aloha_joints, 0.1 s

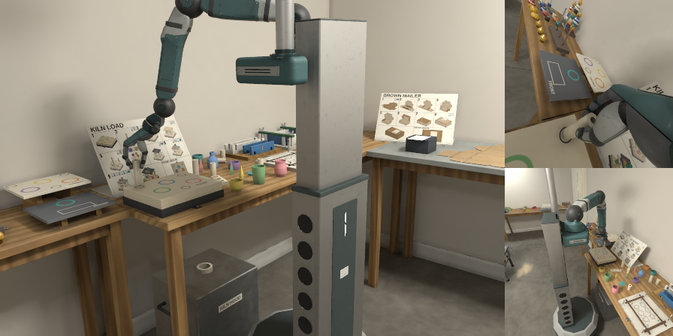R joints -41 72 96 -25 1, 473 386 946, 0 2 -100, 76 65 1, 20, tips 15 28 124, 21 63 126, 4 62 125. Torso joints 935. Base. Camera -928 1136 1326, 70 -66 -25, -69 -72 -3
[-0.723, 1.248, 1.670, -0.435, 0.018, 0.21, 0.015, 0.028, 0.124, 0.021, 0.063, 0.126, 0.004, 0.062, 0.125, 0.935, 0.000, 0.000, 0.000]

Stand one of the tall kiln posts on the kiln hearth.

[-0.724, 1.273, 1.656, -0.450, 0.023, 0.05, 0.016, 0.035, 0.123, 0.021, 0.057, 0.123, 0.004, 0.059, 0.124, 0.935, 0.000, 0.000, 0.000]
